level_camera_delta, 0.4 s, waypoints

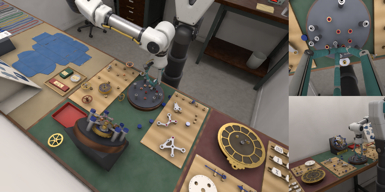R 101 628 562, 0 100 -1, -25 1 97, 0, tips 0 -4 199, 5 4 199, -5 4 199. Camera 1547, 6 79 61, 100 -8 0

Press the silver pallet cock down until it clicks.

R500500500501500501515t500515494i482489492m518488492
